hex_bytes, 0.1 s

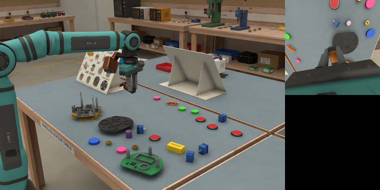R -64 467 1389, 2 100 3, -66 4 -75, 23. Base. Camera 670, -1 34 94, 100 4 0

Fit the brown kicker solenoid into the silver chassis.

69F7DE7F183582E670FFF800800800
